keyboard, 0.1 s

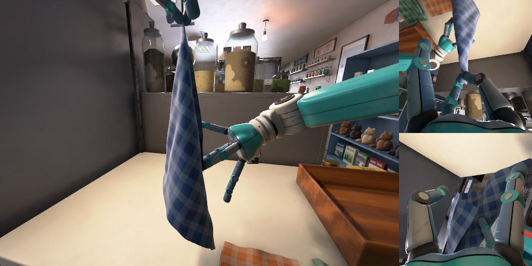R 9 146 313, -88 47 -12, -4 -31 -95, 80, tips 0 -47 123, 90 0 114, 0 46 123, -96 0 109. L -31 -116 283, 22 90 36, -92 31 -22, 0, tips 0 -1 122, 75 0 122, 0 -8 126, -83 0 119. Base. Head 14 14. Camera 322, 0 25 97, 100 0 0

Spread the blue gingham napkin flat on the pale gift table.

R> a1 r1 x5 thumb 0 5 0 index 3 0 -3 middle 0 -6 0
